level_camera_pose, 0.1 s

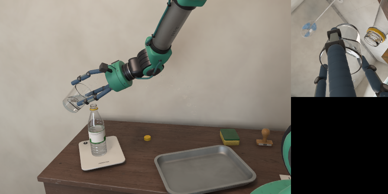R -261 337 950, -90 40 14, 40 91 -5, 81. Camera 614, -2 36 93, 100 5 0
R435584488410540514540591495081

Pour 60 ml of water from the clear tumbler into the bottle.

R435584487409540514540592495060
